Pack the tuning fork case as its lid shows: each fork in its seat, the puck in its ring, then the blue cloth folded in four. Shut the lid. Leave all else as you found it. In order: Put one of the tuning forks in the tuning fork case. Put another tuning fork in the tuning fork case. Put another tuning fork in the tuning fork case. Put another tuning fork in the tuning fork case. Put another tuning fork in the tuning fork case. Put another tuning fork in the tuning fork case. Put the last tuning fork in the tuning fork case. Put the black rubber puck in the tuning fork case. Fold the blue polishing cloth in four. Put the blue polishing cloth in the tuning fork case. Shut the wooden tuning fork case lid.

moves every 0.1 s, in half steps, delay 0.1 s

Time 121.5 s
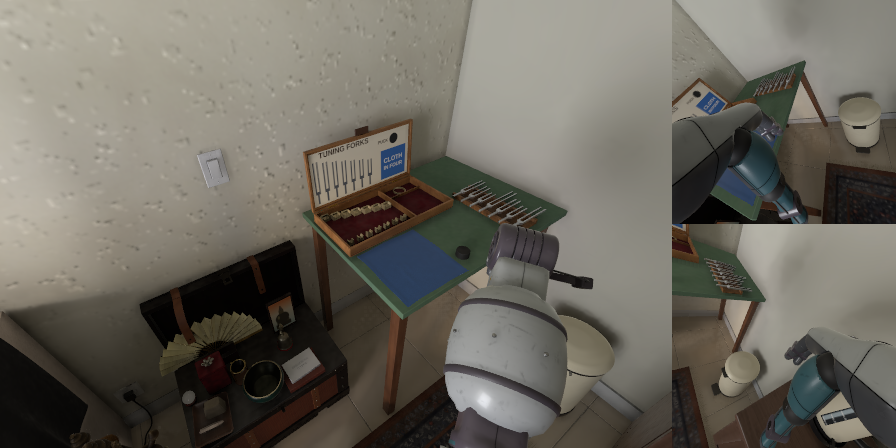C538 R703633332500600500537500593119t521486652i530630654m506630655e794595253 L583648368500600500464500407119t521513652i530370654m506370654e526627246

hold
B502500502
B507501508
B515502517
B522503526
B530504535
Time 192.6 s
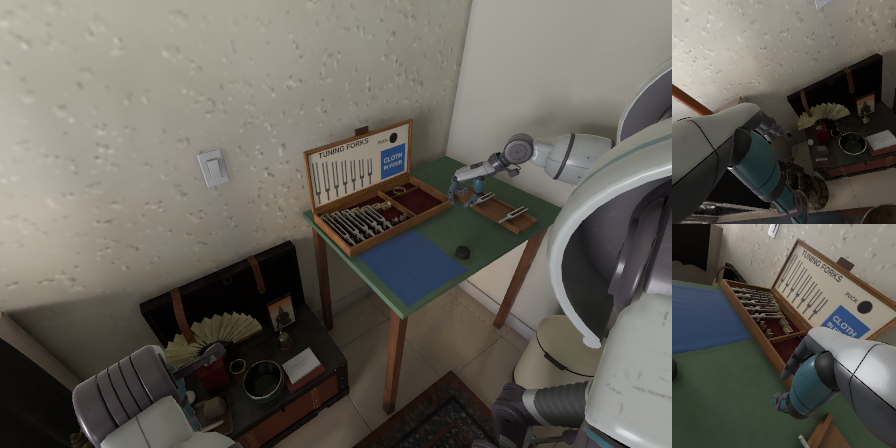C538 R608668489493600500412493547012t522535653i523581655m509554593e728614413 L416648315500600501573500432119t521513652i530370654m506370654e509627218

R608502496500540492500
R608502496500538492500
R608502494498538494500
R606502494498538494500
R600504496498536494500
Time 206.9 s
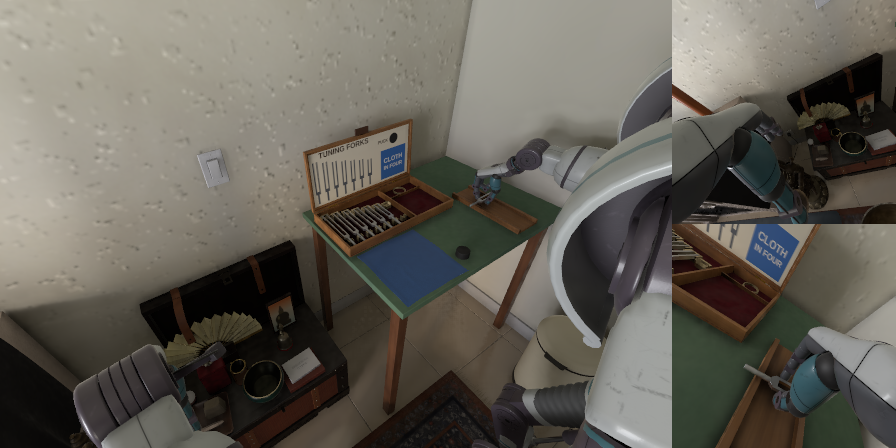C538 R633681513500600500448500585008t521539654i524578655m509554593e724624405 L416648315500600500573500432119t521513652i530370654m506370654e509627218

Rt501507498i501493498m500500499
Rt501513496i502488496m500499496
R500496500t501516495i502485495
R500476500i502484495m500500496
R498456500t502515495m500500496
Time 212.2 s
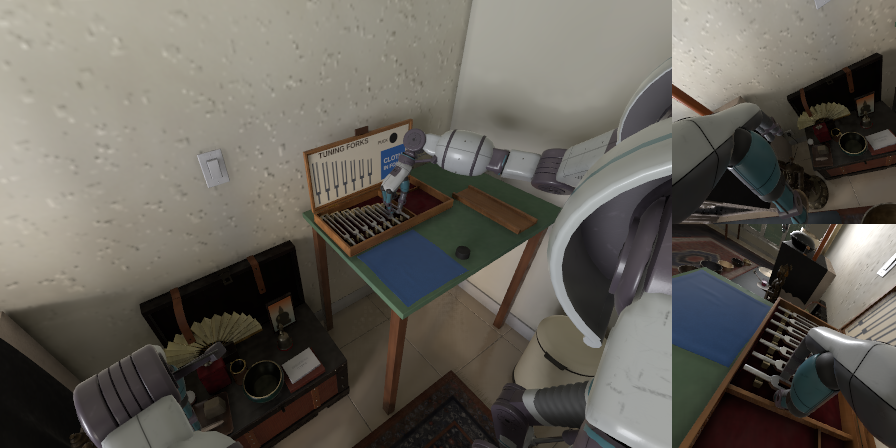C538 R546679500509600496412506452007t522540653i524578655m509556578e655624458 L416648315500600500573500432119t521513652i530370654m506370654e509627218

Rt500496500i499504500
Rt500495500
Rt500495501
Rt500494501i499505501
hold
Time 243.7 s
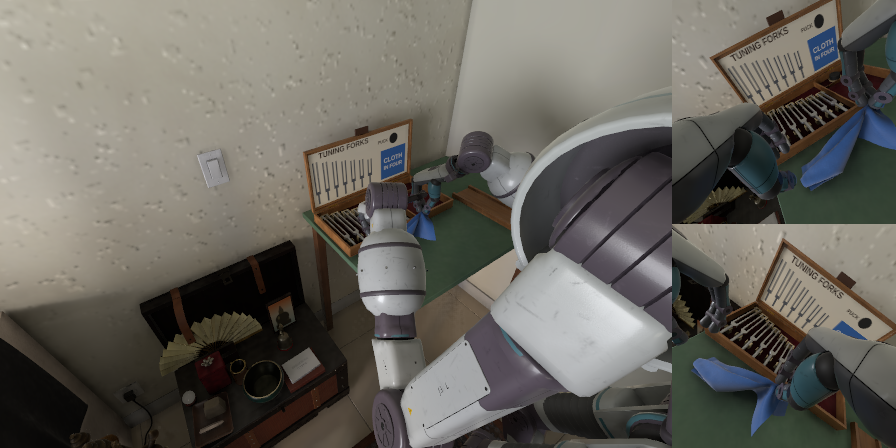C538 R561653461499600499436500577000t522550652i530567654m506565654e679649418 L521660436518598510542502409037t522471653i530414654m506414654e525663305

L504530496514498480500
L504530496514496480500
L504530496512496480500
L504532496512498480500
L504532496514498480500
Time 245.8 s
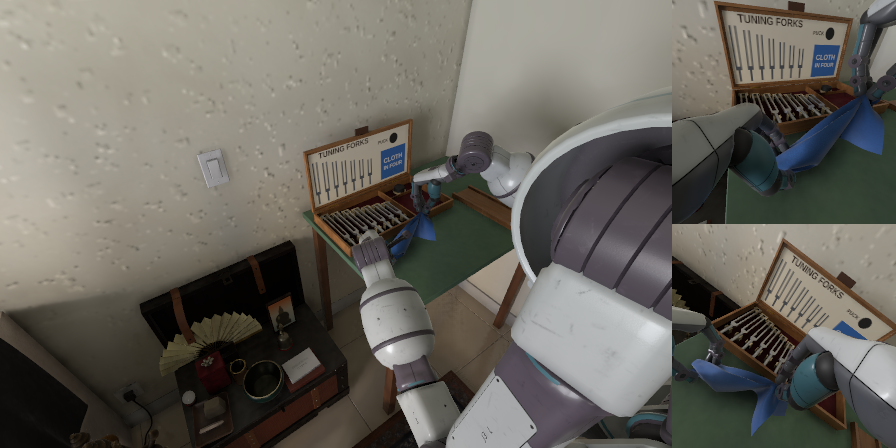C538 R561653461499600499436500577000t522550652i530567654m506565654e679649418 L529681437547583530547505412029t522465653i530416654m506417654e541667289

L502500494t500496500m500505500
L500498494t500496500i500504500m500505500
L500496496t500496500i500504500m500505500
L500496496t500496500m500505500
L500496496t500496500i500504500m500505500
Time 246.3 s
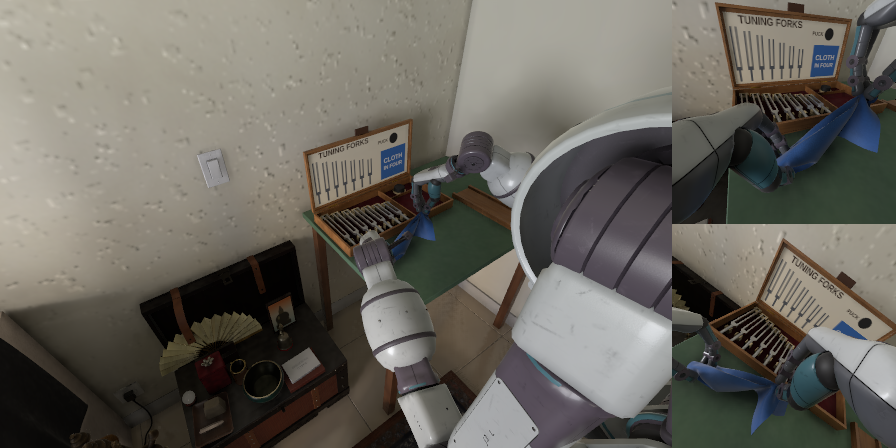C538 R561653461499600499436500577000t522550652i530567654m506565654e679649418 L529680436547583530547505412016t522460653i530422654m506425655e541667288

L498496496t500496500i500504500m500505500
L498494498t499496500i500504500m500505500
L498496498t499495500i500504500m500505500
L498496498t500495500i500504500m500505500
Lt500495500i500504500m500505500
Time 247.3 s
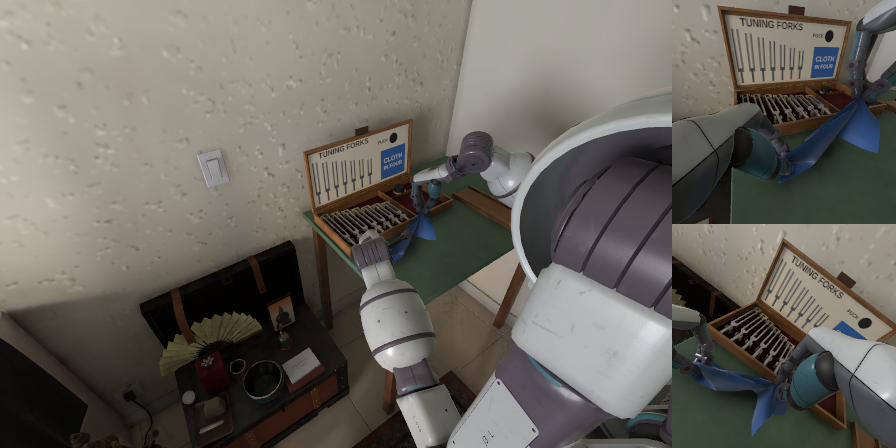C538 R561653461499600499436500577000t522550652i530567654m506565654e679649418 L529679435547583530547505412000t522450655i530431656m506437656e540667287

Li500508499
Lt500492497i500505498m500504498
Lt500489497i500505497
Lt501484496i499507497m500504498
Lt502479494i499509496m501505497
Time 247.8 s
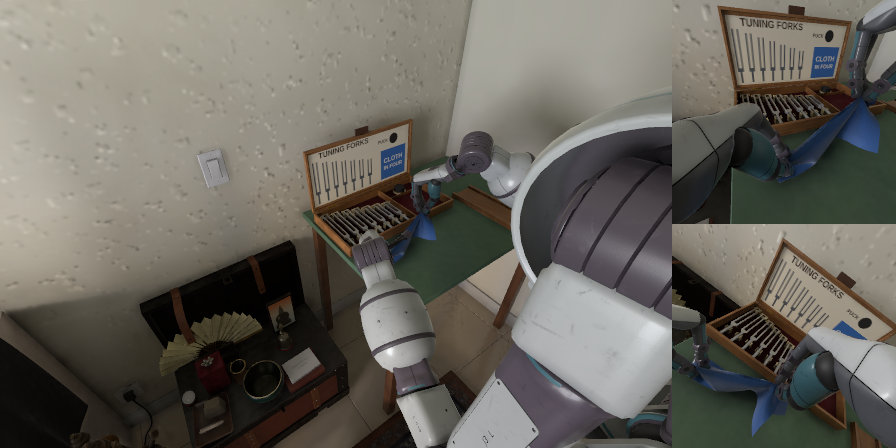C538 R561653461499600499436500577000t522550652i530567654m506565654e679649418 L529679435547583530547505412000t521452655i530435656m505439655e540667287

Lt502479493i499509495
Lt502478493i499510495
Li499511495
Lt502481494
hold
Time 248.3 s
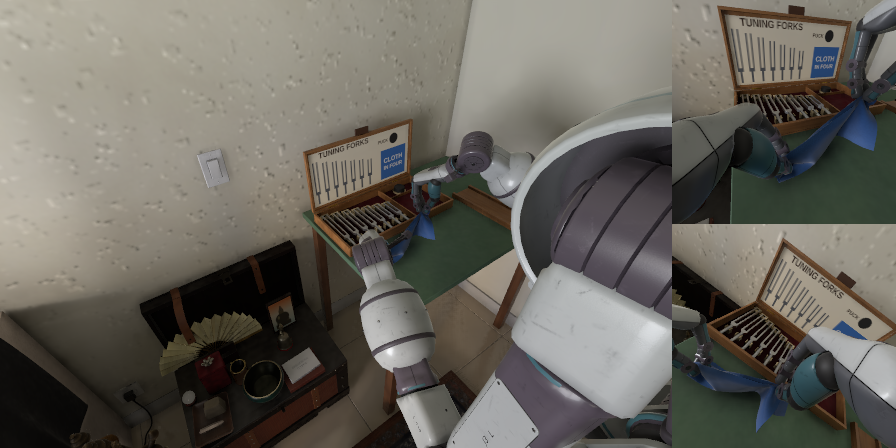C538 R561653461499600499436500577000t522550652i530567654m506565654e679649418 L529679435547583530547505412000t521449654i529432656m506437655e540667287

hold
hold
hold
hold
hold
hold
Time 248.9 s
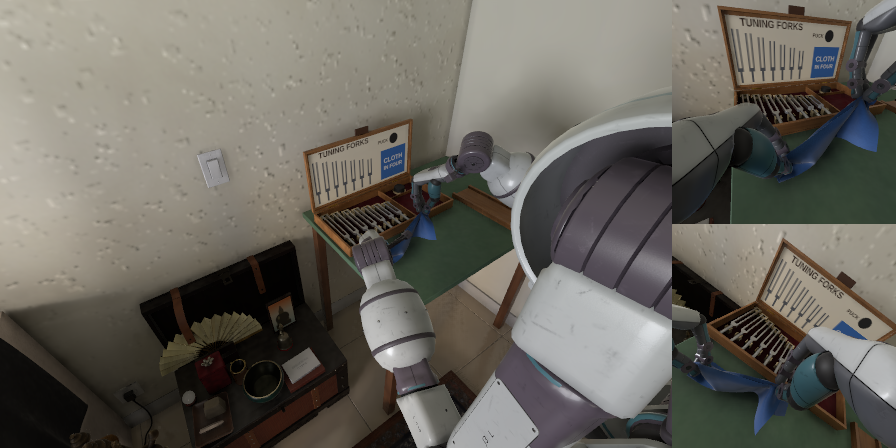C538 R561653461499600499436500577000t522550652i530567654m506565654e679649418 L529679435547583530547505412000t521449654i529432656m506437655e540667287

hold
hold
hold
hold
hold
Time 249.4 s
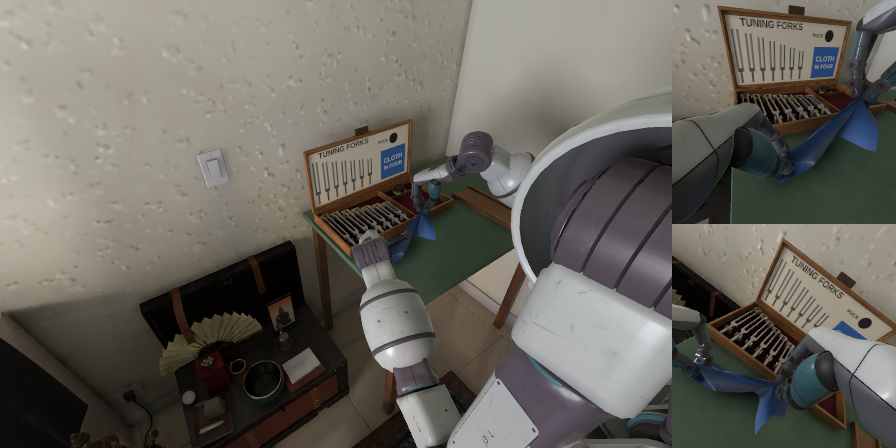C538 R561653461499600499436500577000t522550652i530567654m506565654e679649418 L529679435547583530547505412000t521449654i529432656m506437655e540667287

hold
hold
hold
hold
hold
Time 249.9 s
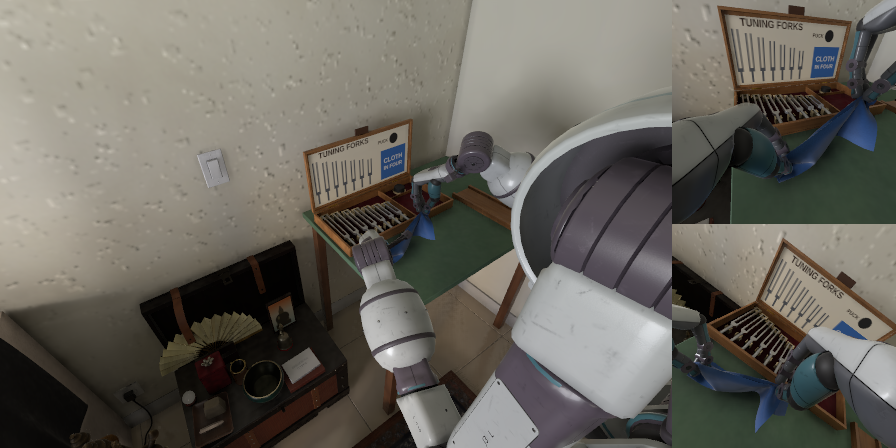C538 R561653461499600499436500577000t522550652i530567654m506565654e679649418 L529679435547583530547505412000t521449654i529432656m506437655e540667287

hold
hold
hold
hold
hold
L494484500496500510500
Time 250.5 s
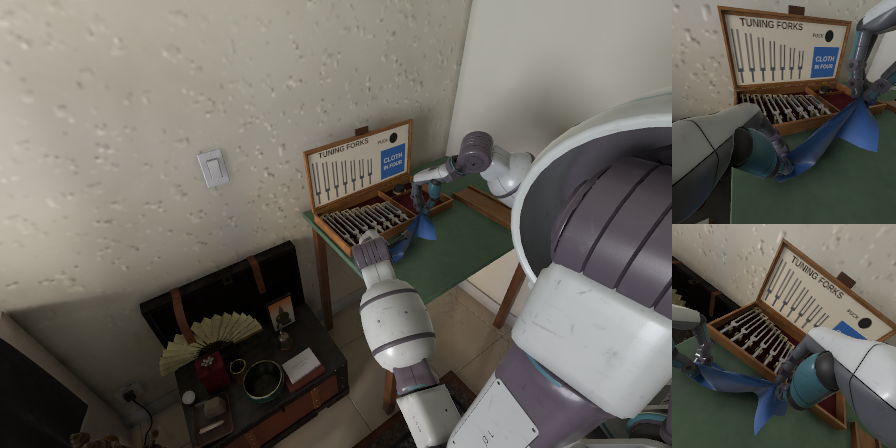C538 R561653461499600499436500577000t522550652i530567654m506565654e679649418 L529679435547583530547505412000t521449654i529432656m506437655e540667287

L488470500490502518500
L486458500486504522500
L484458500484504522500
L484454502484502524500
L484454502484502524500
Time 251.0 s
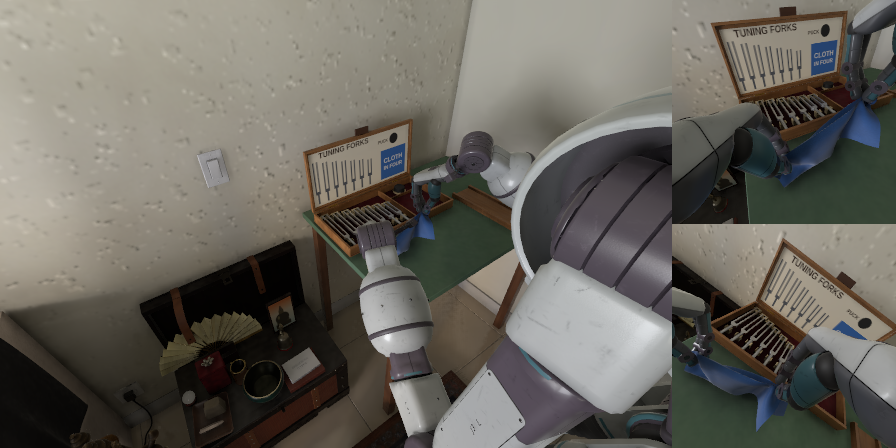C538 R561653461499600499436500577000t522550652i530567654m506565654e679649418 L525671434533592520545504411000t521449654i529432656m506437655e532666295

L488452502484504524500
L490454504484504524500
L494452506484502524500
L494454508486502524500
L496460508486504522500
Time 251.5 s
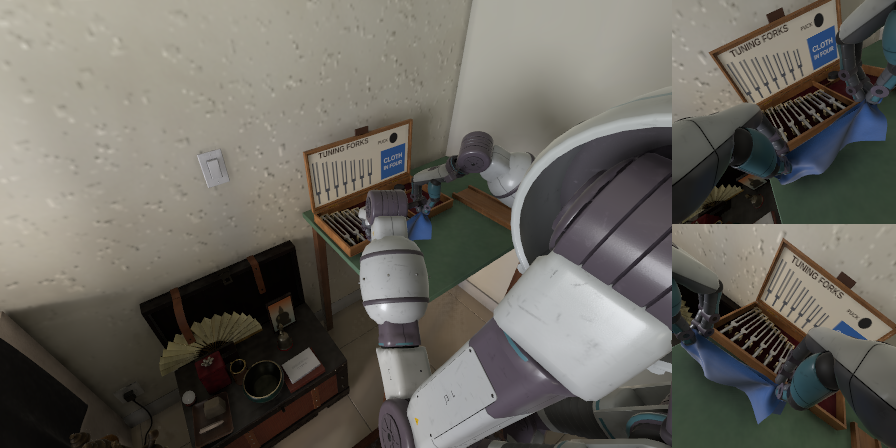C538 R561653461499600499436500577000t522550652i530567654m506565654e679649418 L521658435511599507542502409000t521449654i529432656m506437655e523663309

L498470506488504516500
L500482504494502508500
hold
hold
hold
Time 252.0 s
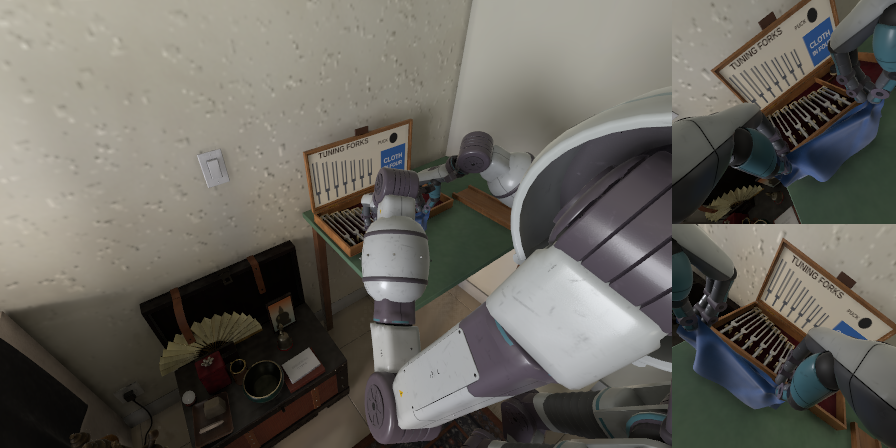C538 R561653461499600499436500577000t522550652i530567654m506565654e679649418 L520653435501600501541500409000t521449654i529432656m506437655e520661315

hold
L500500500
hold
hold
hold
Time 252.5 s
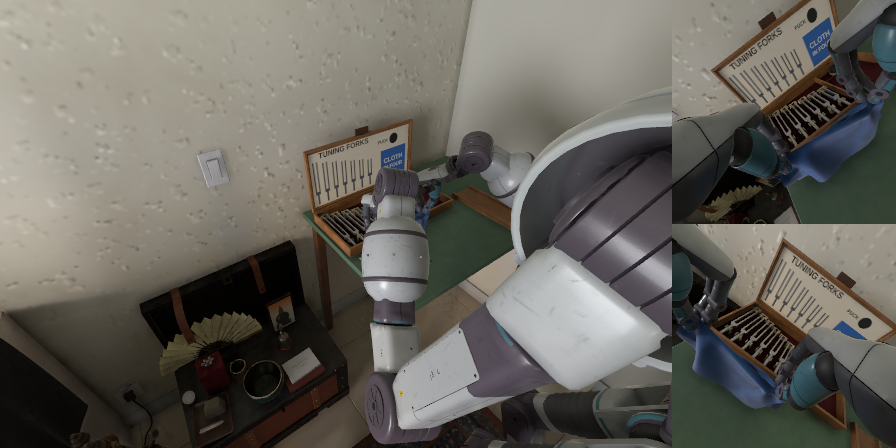C538 R561653461499600499436500577000t522550652i530567654m506565654e679649418 L520653435502600501540500409000t521449654i529432656m506437655e520661315

hold
hold
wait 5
R510514486506500506500 L508516486508500506500
R519530470514500510500 L515530470516500512500
R529540455520500514500 L525540458520500514500
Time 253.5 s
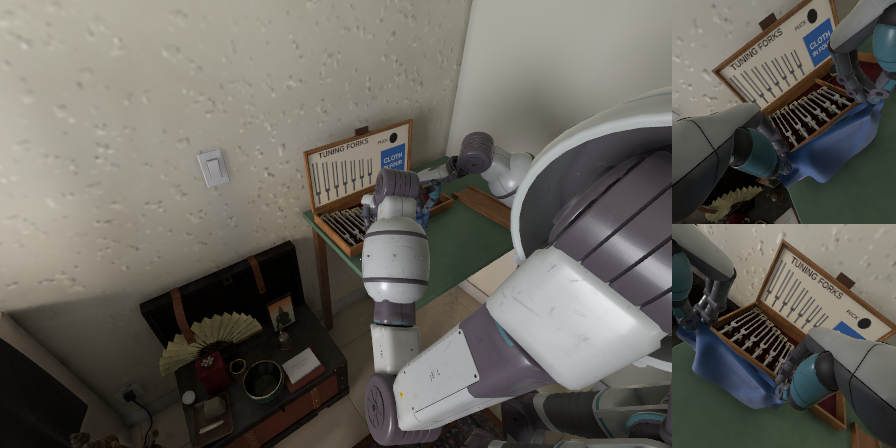C538 R562655460497600501436497577000t522550652i530567654m506565654e685650413 L521656434499600504540504409000t521449654i529432656m506437655e521662307

R529538453524500516500 L527538454524500514500
R529544453524500516500 L527544454524500514500
R529546455524500516500 L525544456524500516500e532498379
R529546455524500516500 L527544456524500516500e536492383
R529548455524500516500 L527546456524500514500
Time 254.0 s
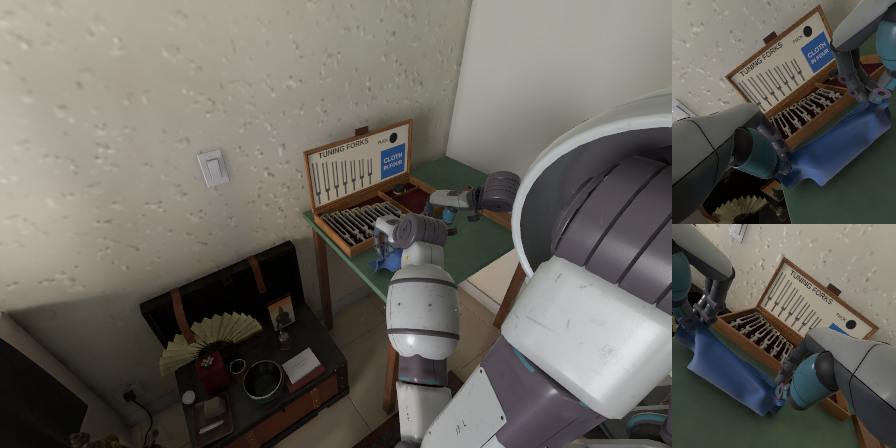C538 R569666449483596522438472574000t522550652i530567654m506565654e705650390 L527666423486596525538528412000t521449654i529432656m506437655e530663277

R529548455524500516500 L525546456524500514500
R527548458522500514500 L525548458522500514500
R527550460522500514500e536492383 L525548458522500514500
R527550462520502514500e526492380 L523548460520500514500
R523544466516502510500e512494390 L521540466516500510500
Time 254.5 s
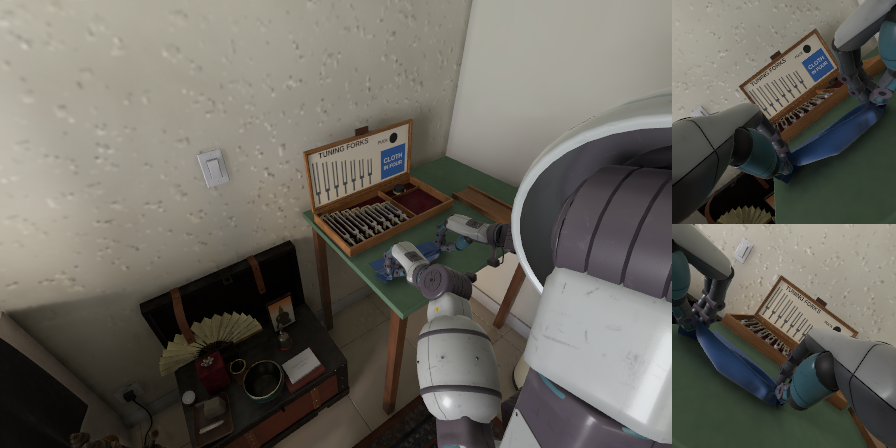C538 R575678438471587541443450566000t522550652i530567654m506565654e717648361 L534678413476587543534550420000t521449654i529432656m506437655e546659252

R518532476514500508500 L516530476512500508500
R508520488 L508518488
L502510496502500502500
hold
hold
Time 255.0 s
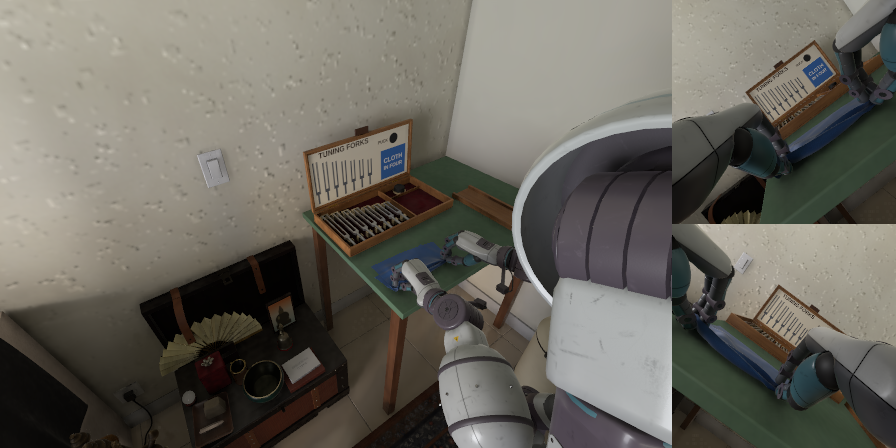C538 R578683434467582547446443562000t522550652i530567654m506565654e717648349 L536683409472582550531557424000t521449654i529432656m506437655e555656246

hold
hold
R504500496 L502502496
R508500492 L504502492
R508498488502500500500 L506502488502500500500
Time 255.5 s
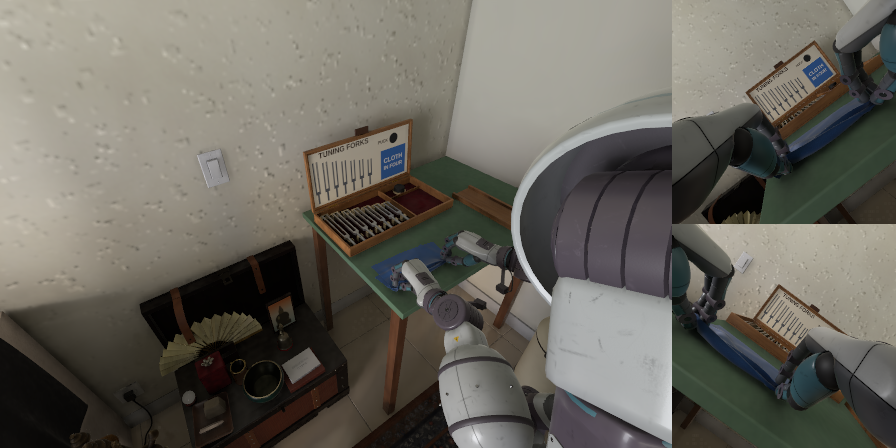C538 R579683434467582547446443562000t522550652i530567654m506565654e718647347 L537683408472582550531557424000t521449654i529432656m506437656e555656245

R508498488 L506502486
R508498488 L508500486
R508500490 L506500488500500502500
R508500490502500502500 L506500490e506494488
R506500492 L506500490e504494490
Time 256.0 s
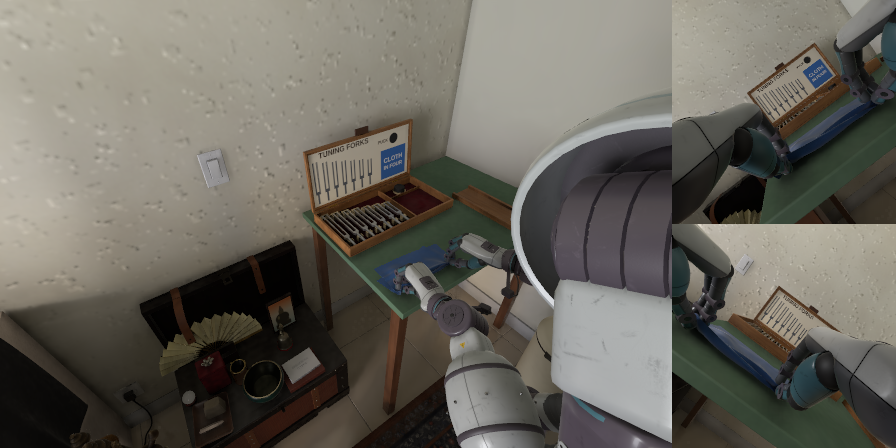C538 R581683430467581548446442561000t522550652i530567654m506565654e719646342 L538683405471581551531558425000t521449654i529432656m506437656e558654241

R504500494 Le504496494
hold
hold
hold
Rt500504499i500496499m500501500
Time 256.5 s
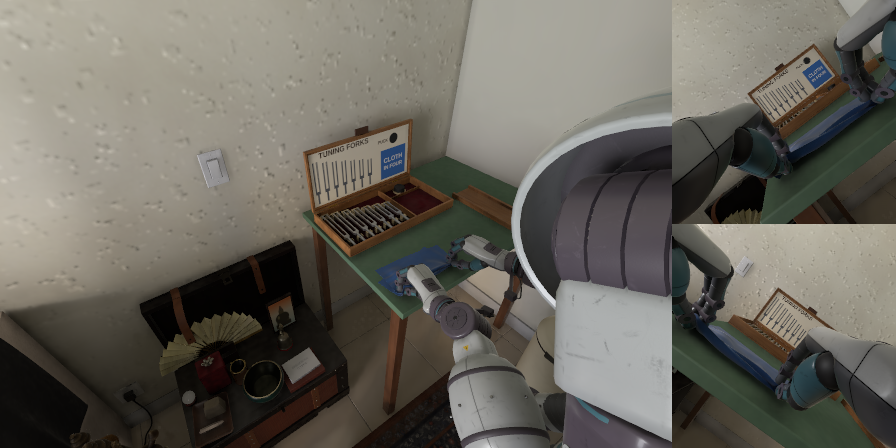C538 R581683429466581548446441561000t522550652i530567654m506565654e719645341 L539683404471581551531558425000t521449654i529432656m506437655e559654241

Rt500498500i500502500m500506500
Rt500491501i500509501m500511501
Rt500488501i500511501m500512501
hold
Rt500491501i500504500
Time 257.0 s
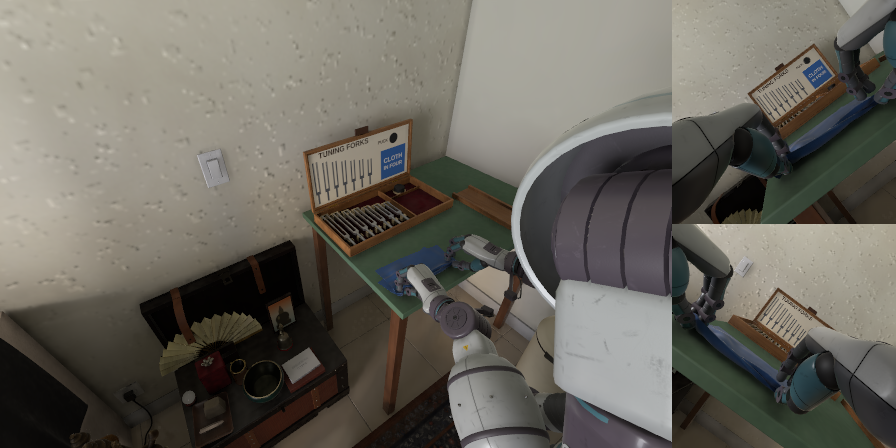C538 R581683430466581549447441561013t522543652i530577655m506577655e719645341 L539683404471581551531558425000t521449654i529432656m506437655e559654241

Rt499491501
hold
Rt499490502
hold
Rt499490502
Rt500489502
R504498496
R510484488t500488503
R510470488494502498500t499490502
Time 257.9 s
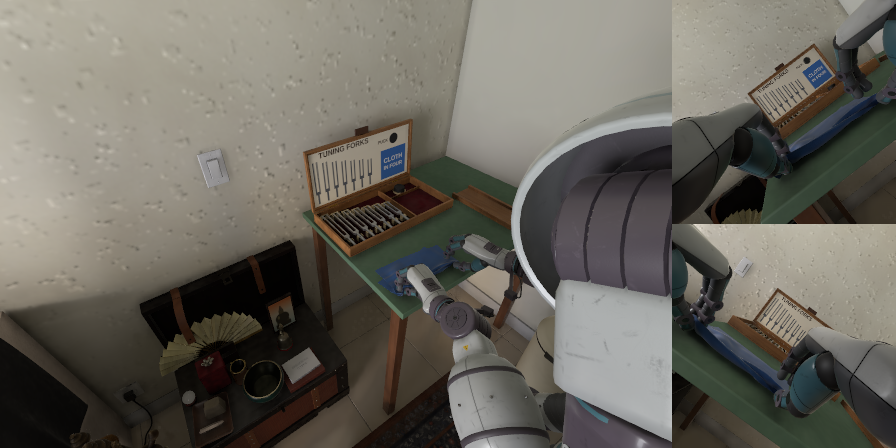C538 R582681429466581549447441561021t522537653i530578655m506578655e720644340 L539683404471581551531558425000t521449654i529432656m506437655e559654241

R504462498488502494500
R498462512482502490500t500505499
R492468520476502490500t500508499e502508604
R488476524474504488500e486514602
R484480524476504488500e474516594
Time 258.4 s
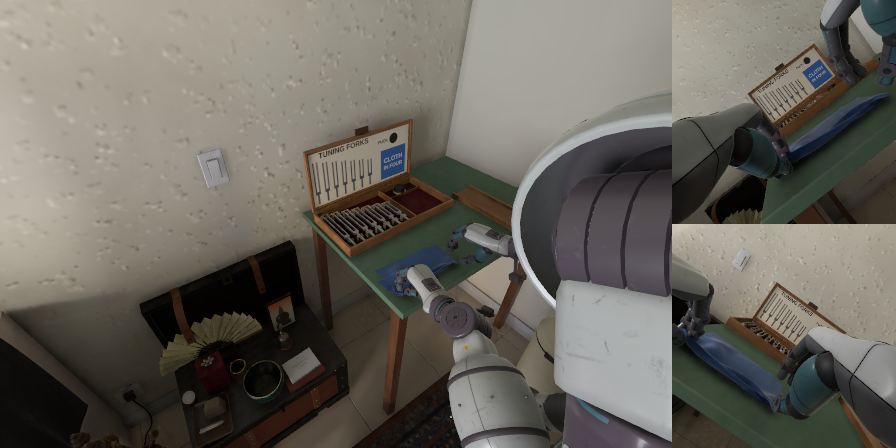C538 R582673430472589537445454570023t521535654i530578655m506578655e722645361 L539683404471581551531558425000t521449654i529432656m506437656e559654241

R481486528474502488500e462518591
R477494534470502487500e450522591
R473498540468504487500e436526593
R471500545466504487500
R469506545466504485500
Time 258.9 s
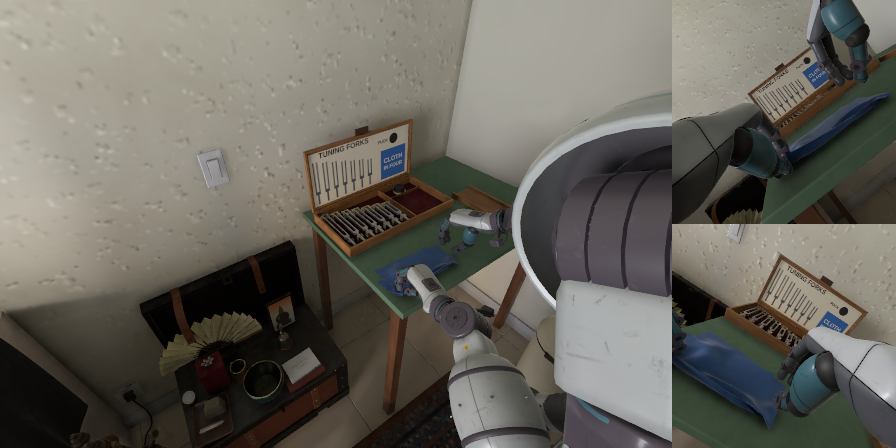C538 R577672438484598513444481580021t521537654i530578655m506578655e708651384 L539683404471581551531558425000t521449654i529432656m506437656e559654241

R469504547466504485500
R471504543468504487500
R475504536472504489500
R481504528480502490500
R484502520486502492500
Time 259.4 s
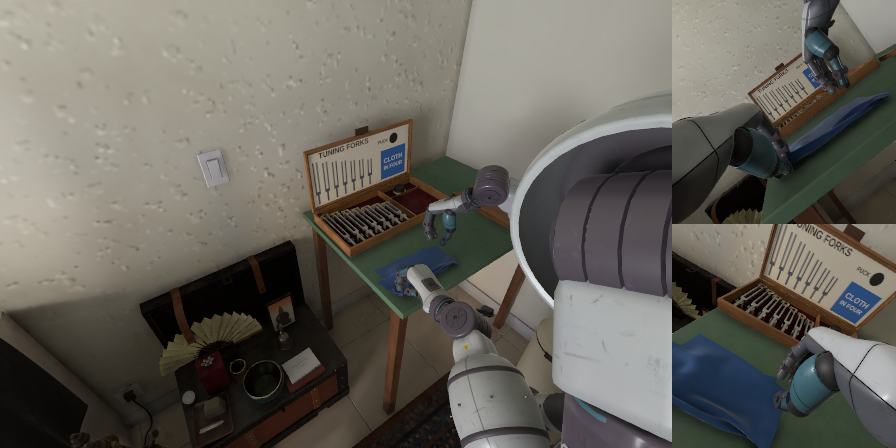C538 R570673448496599485446511584021t521537654i530578655m506578655e689654400 L539683404471581550531558425000t521449654i529432656m506437655e559654241

R492500512492502496500
R496500506496500498500
hold
hold
hold
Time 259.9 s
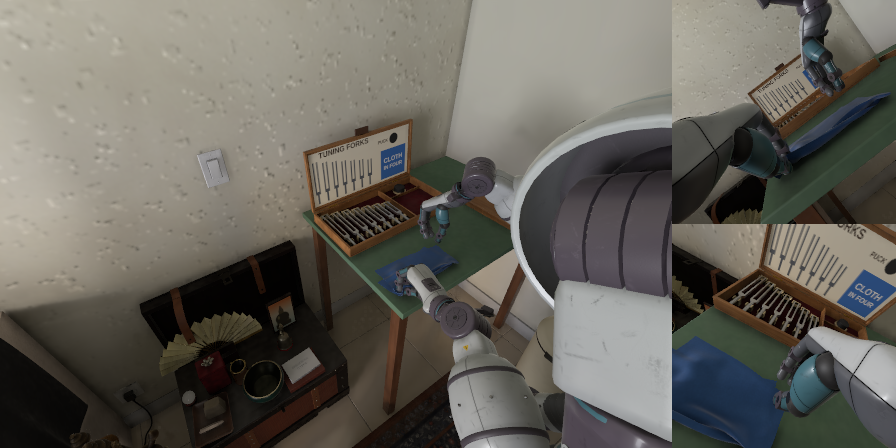C538 R568673450499598479447517583021t521537654i530578655m506578655e685655403 L539683404471581551531558425000t521449654i529432656m506437655e559654241

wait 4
Lt502484495i500511496m500505497
Lt501496497i500502498m500497498
Lt501509499i500490500m500488500
Lt500513499i500490499m500485500
Lt500515499i500490499m500488500
Lt500512500i500496499
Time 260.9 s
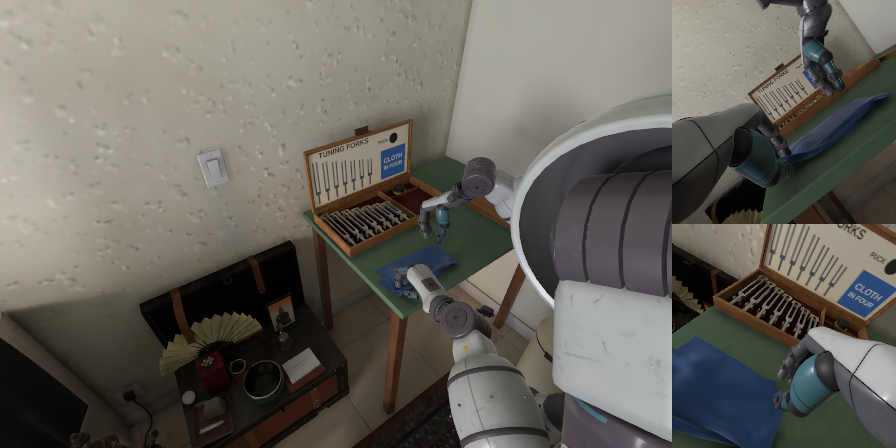C538 R568673450499598479447517583021t521537654i530578655m506578655e685655403 L539682404471581551531558425013t521456652i530423655m506423655e559654241

Lt500511501i500499500m500499500
Lt500510502
Lt500510502
L502504498500500500500t500511502
Lt500511503
Lt500512503
R498500500 L502498494
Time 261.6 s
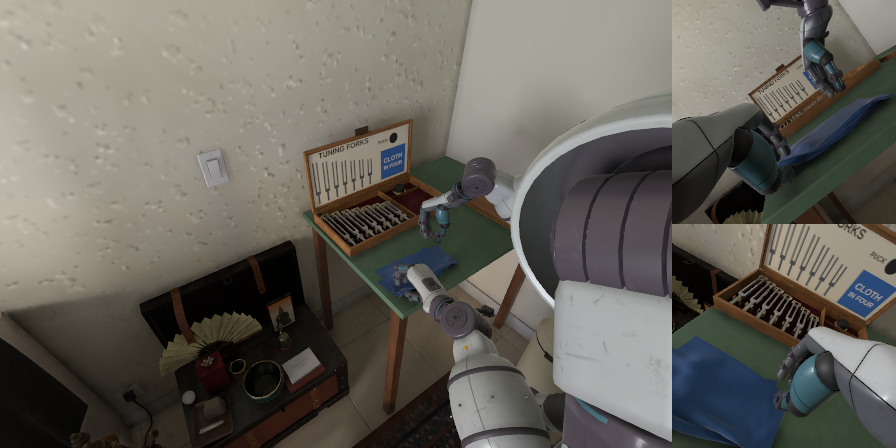C538 R568673450499598479447517583021t521537654i530578655m506578655e685655403 L539682404471581551531559425017t521459652i530422654m506422655e559654241

L508484486t500512503
L510468482496500498500t500511503
L506458488492502492500t500505501e450496499
L498458498486502488500t500494499e422504519
L492466508480504486500t500491498e417512539
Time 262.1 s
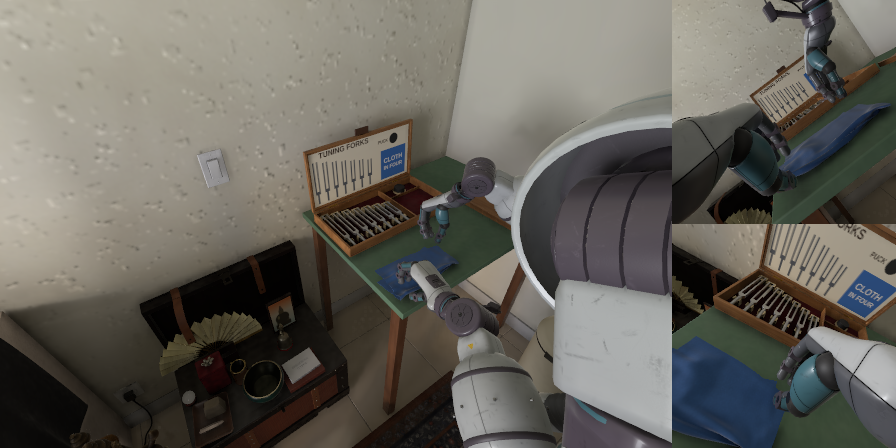C538 R568673450499598479447517583021t521537654i530578655m506578655e685655403 L541675401474584548532554422029t521471655i530422654m506422655e550653240

R500502502 L492476514478504484500e423516551
L492480518480504484500t500496499e433518557
L492484520480504484500
L492488524480504484500
L491494530478504482500
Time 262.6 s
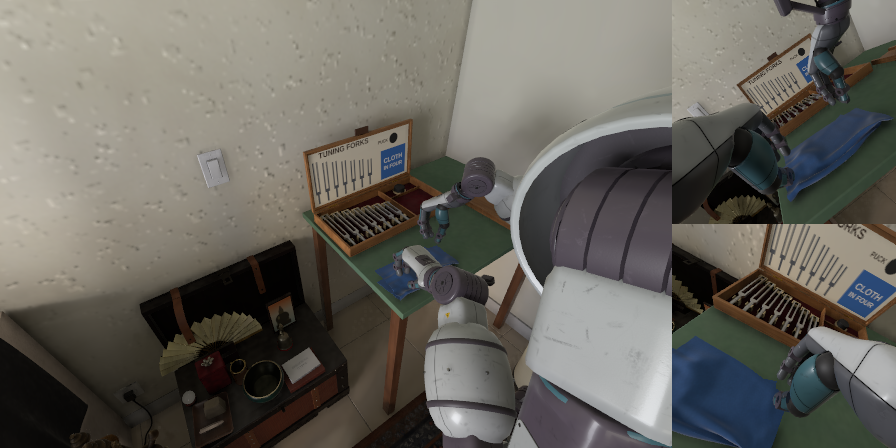C538 R568673450499598479447517583021t521537654i530578655m506578655e685655403 L539670404488594532535535413021t521463653i530422654m506422655e534658255

L489500536474506480500
L489502542470506479500
L491502546470506477500
L491504544472506477500
L493504538474504480500
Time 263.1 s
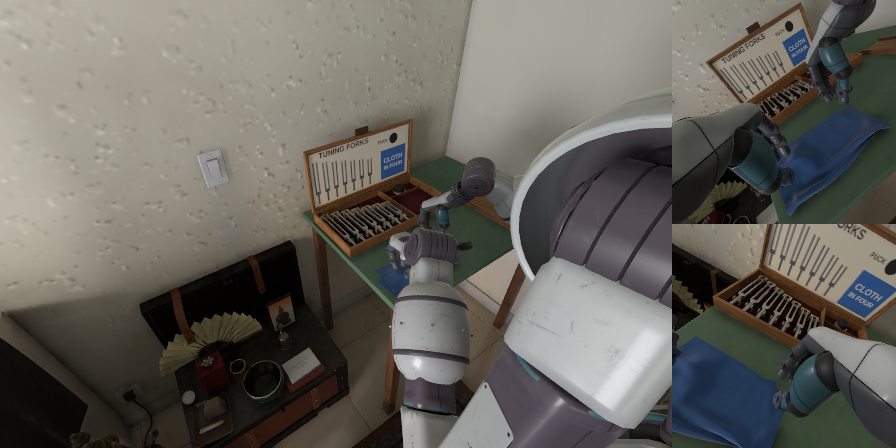C538 R568673450499598479447517583021t521537654i530578655m506578655e685655403 L538670414507599508534505406021t521463653i530422654m506422655e524662282

L495504530480504484500
L494502524486502488500
L496502514490502492500
hold
hold
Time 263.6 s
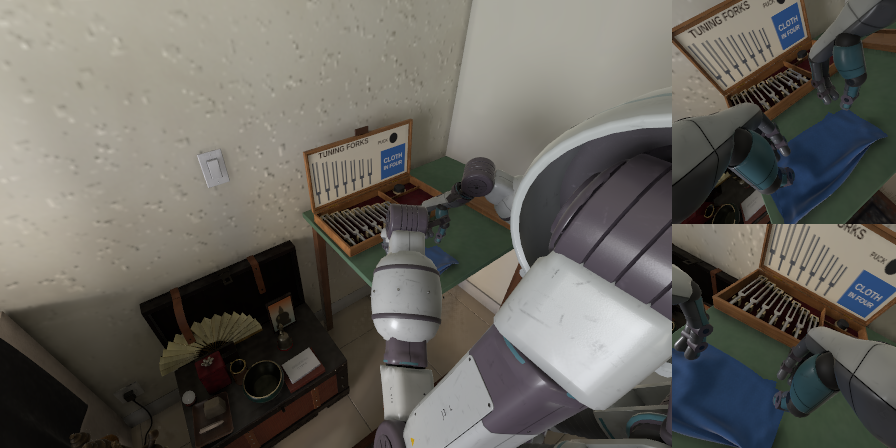C538 R568673450499598479447517583021t521537654i530578655m506578655e685655403 L537671419518598493531487406021t521463653i530422654m506422655e521663295

hold
R502506480500488504500 L494516494
R505516462502474506500 L488532488
R509526454504468508500 L490542486
R507528458502470508500 L492542490502500500500
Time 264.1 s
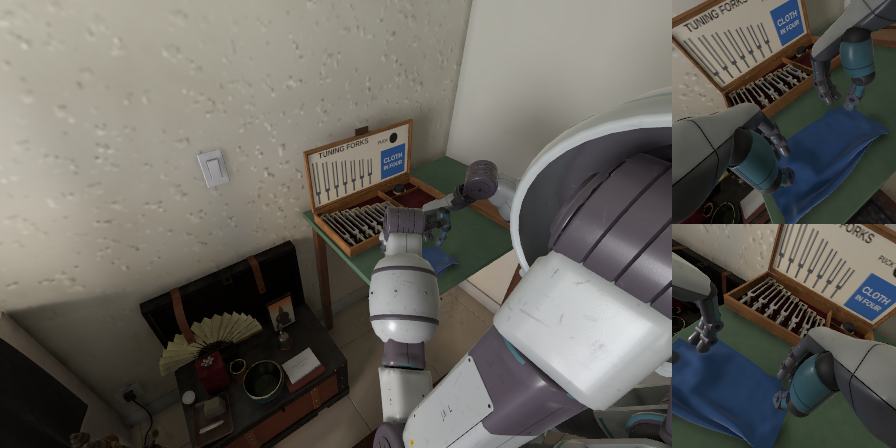C538 R569675445499598480437515576021t521537654i530578655m506578655e692653401 L535675418518598493531487406021t521463653i530422654m506422655e522662290

R506534472500480506500 L494540494
R500534490 L496532496
R500522498 L500516500
R500508500
hold
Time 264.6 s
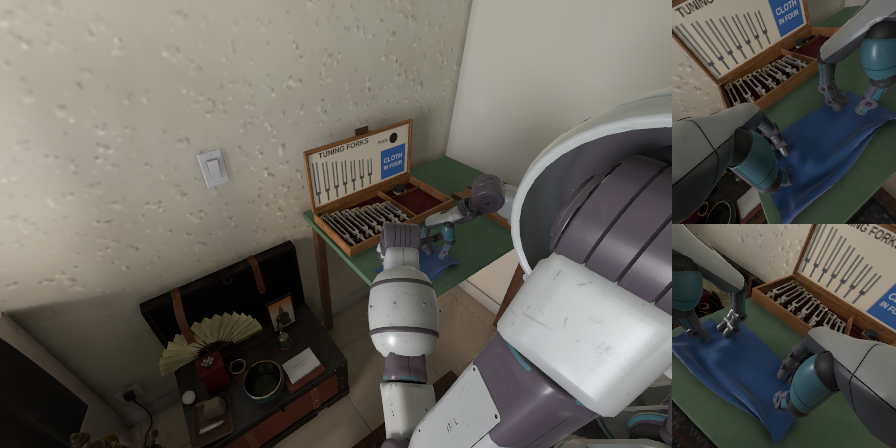C538 R570682440498598480428512568021t521537654i530578655m506578655e697652398 L534683417518598494531488406020t521463653i530422654m506423654e522662287

hold
R500500500500498500500
R500502500 Lm500498501
R500504500500500500500
hold
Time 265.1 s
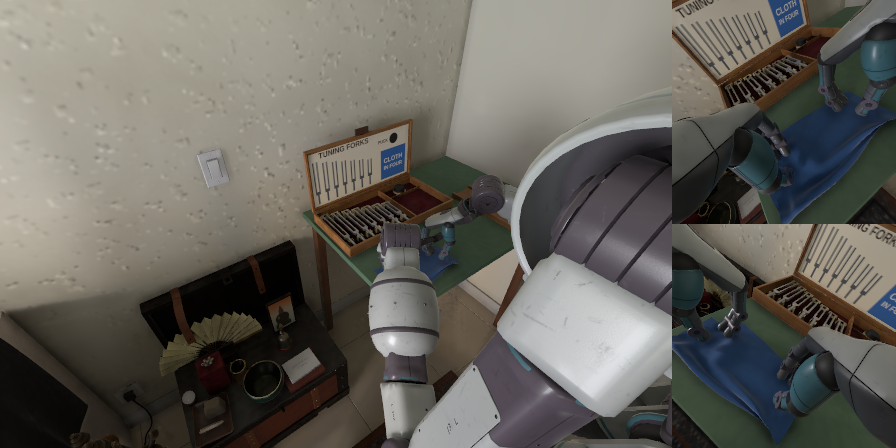C538 R570683440498598480427512568021t521537654i530578655m506578655e697652398 L534683417518598494531488406020t521463653i530422654m506423654e522662286

R500504500
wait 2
R500502498 L500504498
R498502498m500501500 L500504496m500498501
R496504498 L502502492
R492502498 L502502486m500498501
R490502496 L502504484
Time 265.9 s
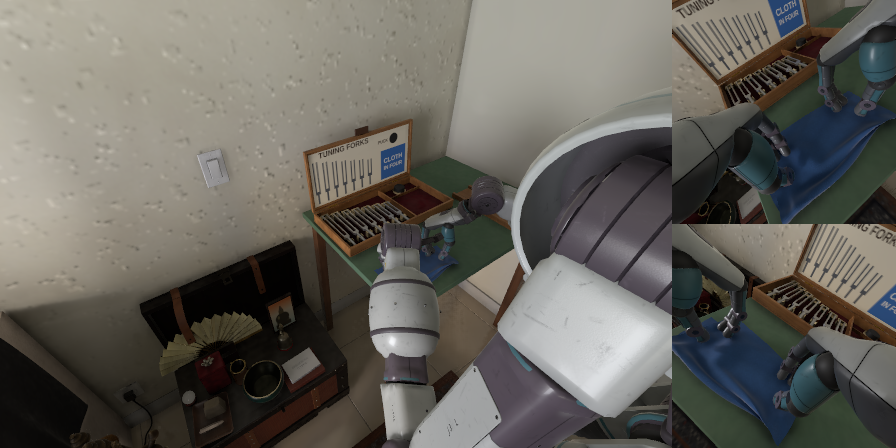C538 R569683440498598481428512568020t521537654i530578655m506577653e696652398 L535682416518598494531488406021t521463653i530422654m506421655e522662285

R488502496 L502502482
R486502496m500503502 L502502480
R486502496 L502502478
R486502496 L502502478m500501500
R488502498 L502502480
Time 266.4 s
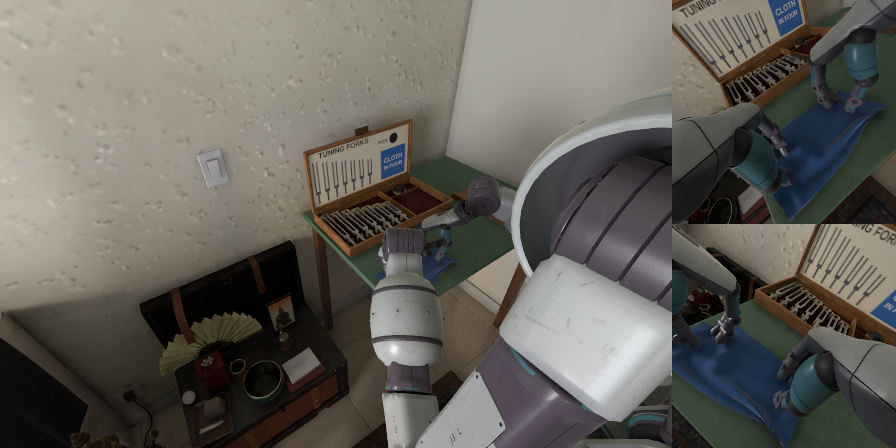C538 R566683439498598481428512568020t521537654i530578655m506577654e693654398 L535682411518598494531488406021t521463653i530422654m506420655e523661280

R488502498m500504502 L502502480
R488502498 L502502482
R490502496m500505502 L502502486
R492504498 L500502490m500501500
R494502498 L500502492
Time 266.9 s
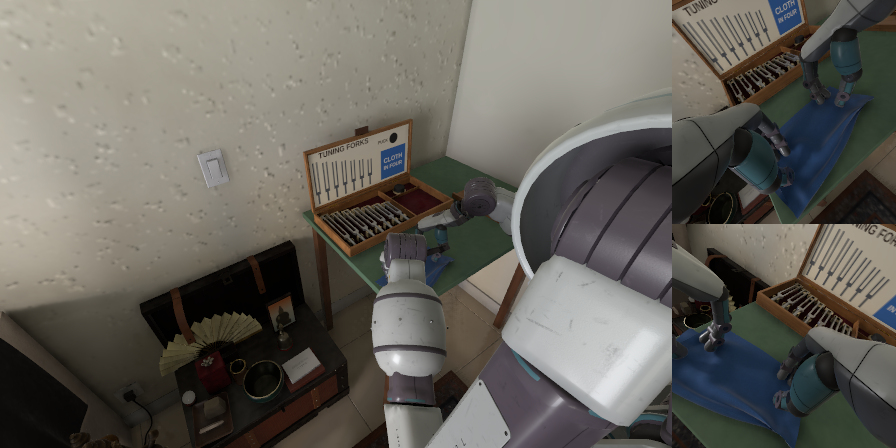C538 R563683438498598481428512568020t521537654i530578655m506577654e690655398 L535682407518598494531488406021t521463653i530422654m506421655e523661275

hold
L500502498
Rm500505502
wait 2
R500504502 L498502504
R502504504 L498502508
R504504508 L498504514
